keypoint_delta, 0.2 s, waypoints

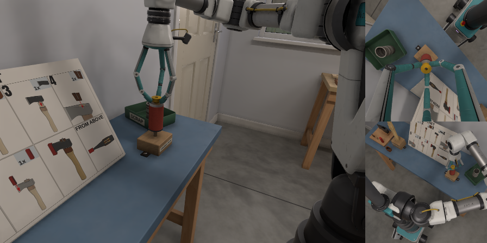R -60 225 624, 0 100 0, -17 0 -98, 24, tips 0 -19 199, 17 7 199, -14 11 199. Camera 392, 3 43 90, 100 -8 0

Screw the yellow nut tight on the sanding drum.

R500498500498500487502501513t500499500i501500500m499500500
